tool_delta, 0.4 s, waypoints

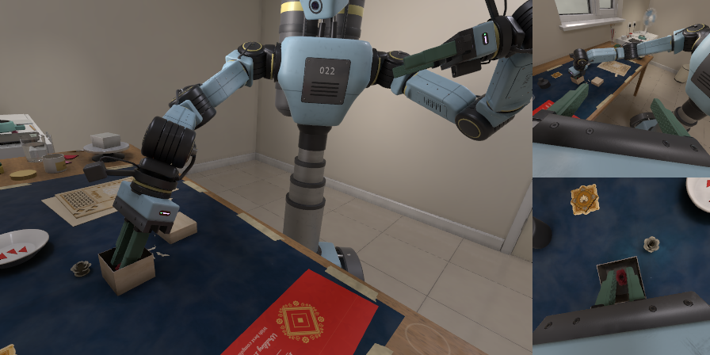R -216 299 360, -31 89 -34, -75 0 66, 19. L 264 -28 554, -90 36 23, 29 10 95, 110. Camera 332, 2 36 93, 100 -6 0

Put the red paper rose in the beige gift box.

R497499507500500500499
